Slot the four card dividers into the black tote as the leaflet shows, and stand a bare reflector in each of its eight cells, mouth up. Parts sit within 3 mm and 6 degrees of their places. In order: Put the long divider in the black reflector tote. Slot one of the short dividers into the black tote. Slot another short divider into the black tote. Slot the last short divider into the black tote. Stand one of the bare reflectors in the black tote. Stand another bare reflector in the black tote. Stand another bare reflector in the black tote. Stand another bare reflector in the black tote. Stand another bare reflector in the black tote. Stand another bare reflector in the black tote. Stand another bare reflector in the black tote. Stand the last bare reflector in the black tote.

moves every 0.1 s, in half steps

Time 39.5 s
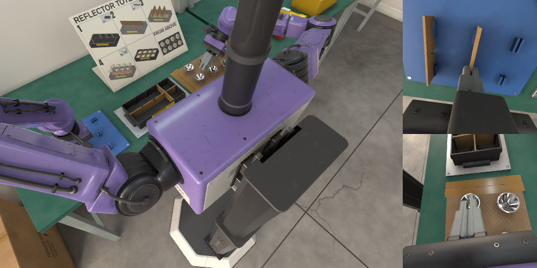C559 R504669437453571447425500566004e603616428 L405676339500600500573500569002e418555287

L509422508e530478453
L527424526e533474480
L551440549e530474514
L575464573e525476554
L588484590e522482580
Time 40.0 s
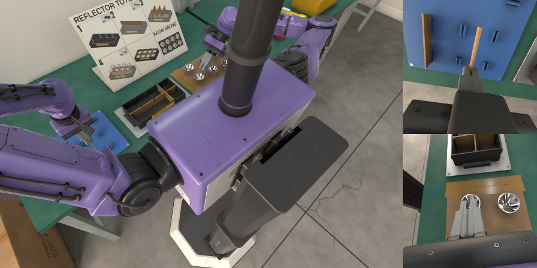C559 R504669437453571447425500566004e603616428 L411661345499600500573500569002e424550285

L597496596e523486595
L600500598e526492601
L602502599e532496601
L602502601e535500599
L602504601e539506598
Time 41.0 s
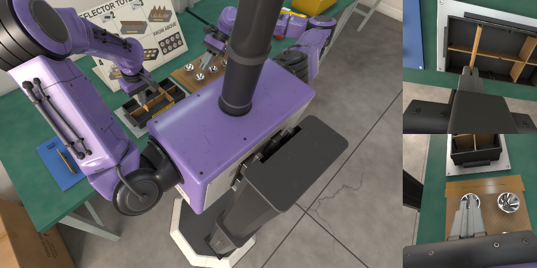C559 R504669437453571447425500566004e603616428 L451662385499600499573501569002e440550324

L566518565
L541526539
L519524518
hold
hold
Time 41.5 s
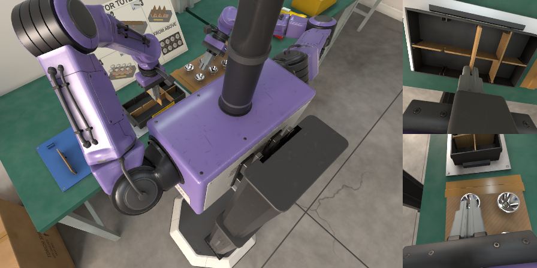C559 R504669437453571447425500566004e603616428 L460665394500600500573500569002e445554333

hold
hold
L500506500
L500514500
L500522500
L500526500
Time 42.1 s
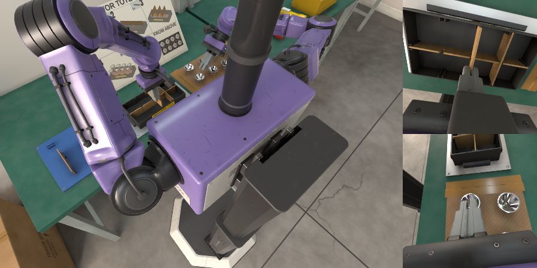C559 R504669437453571447425500566004e603616428 L460668394500600500573500569002e445555334

L500532500
L500538500
L500540498
L500536498
L500524498
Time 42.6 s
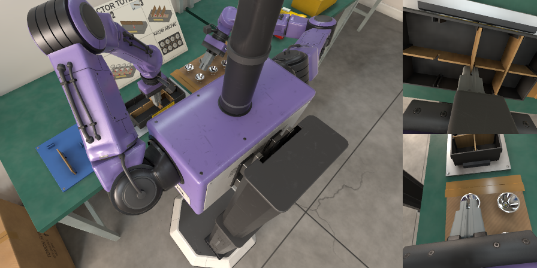C559 R504669437453571447425500566004e603616428 L460675393500600500573500569002e446558338

L500512500
hold
hold
hold
L500500500
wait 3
L500500500500500500524
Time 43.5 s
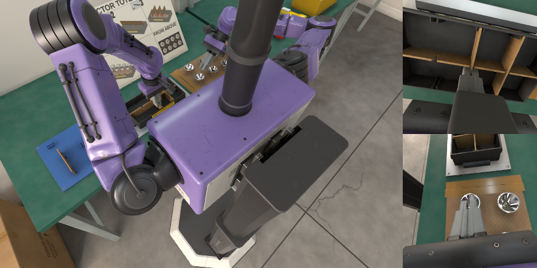C559 R504669437453571447425500566004e603616428 L460676394500600500573500569002e446559338

hold
hold
hold
L500494500
L500480500
L495460495
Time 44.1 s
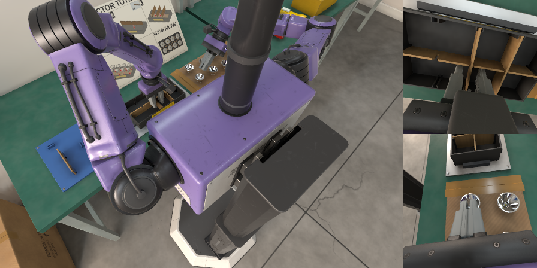C559 R504669437453571447425500566004e603616428 L460674394500600500573500569026e446558338

L485440485
L468436467
L442452443
L419474420e450470424
L405492407e443478419
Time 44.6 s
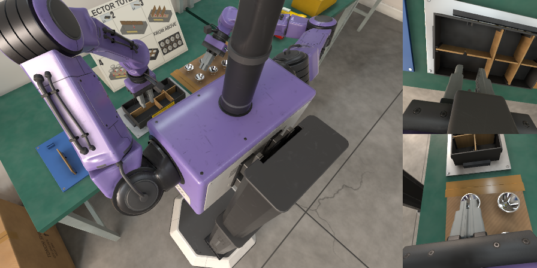C559 R504669437453571447425500566004e603616428 L450664384500600501573500569026e442551326

L398498401e442482414
L398502399e447486411
L399500397e452490408
L399500397e456496407
L397500397e459500404
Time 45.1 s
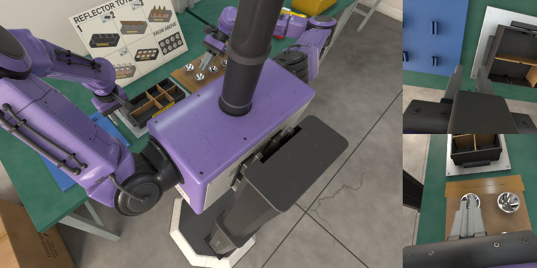C559 R504669437453571447425500566004e603616428 L429664364500600501573499569026e430548308

L397502397e463504402
L397502397e467510401
L397502397e474514401
L396500399498498502500e478518401
L396500399
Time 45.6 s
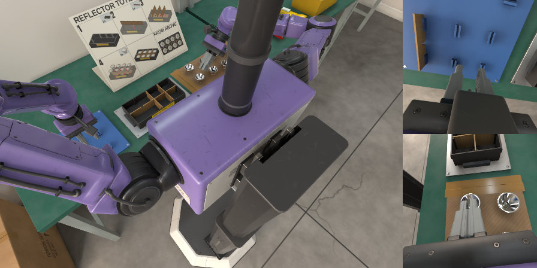C559 R504669437453571447425500566004e603616428 L411664345501600501572499569026e424550286

L400502402
L407506407
L422514422
L447526448
L469532471
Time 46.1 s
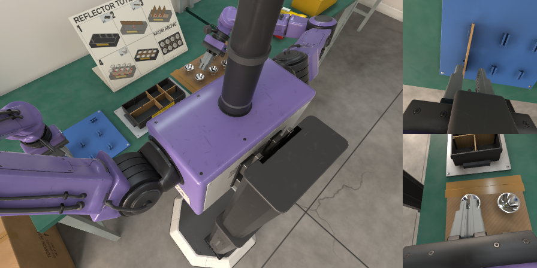C559 R504669437453571447425500566004e603616428 L394666328500600501572499569026e421555272

L486526487
hold
hold
hold
hold
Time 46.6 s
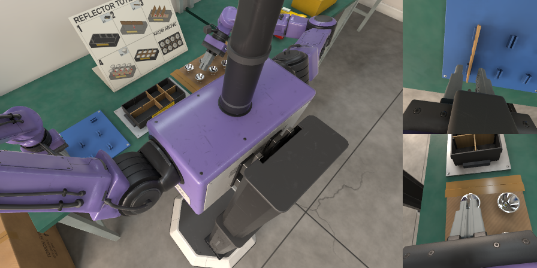C559 R504669437453571447425500566004e603616428 L392669326500600500572500569026e420556273

L500514502
L500528502500502500500e482514508
L500540502e477520514
L500540500
L500530500
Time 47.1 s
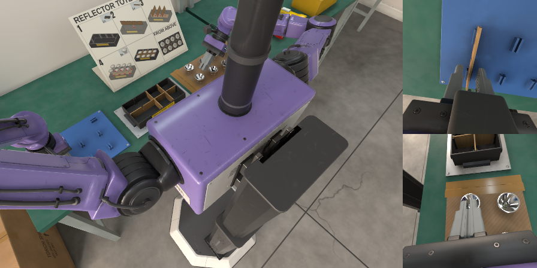C559 R504669437453571447425500566004e603616428 L392675327500600500573500569026e417558275

hold
hold
hold
hold
L500500500500500500474
hold
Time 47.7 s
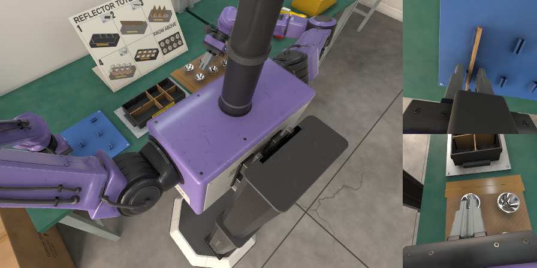C559 R504669437453571447425500566004e603616428 L392677327500600500573500569011e416559276

hold
hold
L500490498
L500474498
L502450500
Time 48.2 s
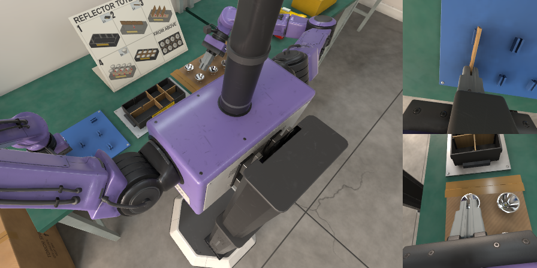C559 R504669437453571447425500566004e603616428 L392675327500600500573500569002e417558276

L505426505e541466480
L520420521e554450507
L542432543
L568456567
L586478585
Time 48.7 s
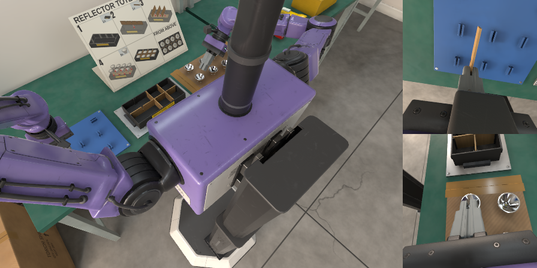C559 R504669437453571447425500566004e603616428 L399661334499600500573501569002e426550278

L597492596
L602500599e519484586
L604502601e520488588
L605502604e522494588
L605502604
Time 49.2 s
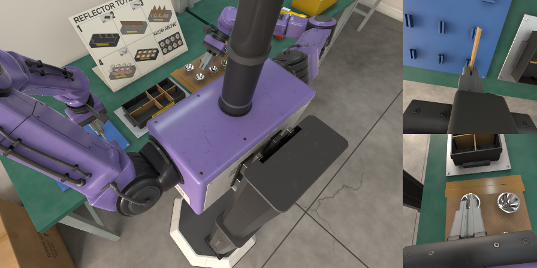C559 R504669437453571447425500566004e603616428 L419661354499600499573501569002e431545296

L605502604
L603502603
L603502603
L602504601
L597504596e538518581
